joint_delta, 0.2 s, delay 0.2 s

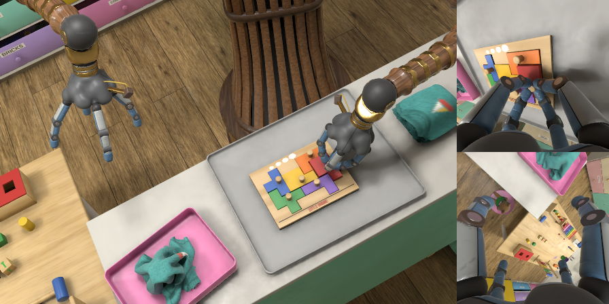R joints 86 99 -75 120 84 -87 103, 610 -516 1097, 36 -19 -91, 33 -89 31, 195, tips 0 -110 179, 109 0 179, 0 109 179, -109 0 179. L joints 50 72 -89 110 81 -73 26, 665 89 855, 11 -42 -90, -82 47 -32, 11, tips 0 14 178, 15 0 179, 0 -17 179, -15 0 179. Torso joints 228. Camera 1368 -42 2202, -50 -10 -86, 7 98 -16

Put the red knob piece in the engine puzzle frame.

Rt500500500i500500500m500500500 L502493493499491504498489t500486492i477497485m501523486r522498487
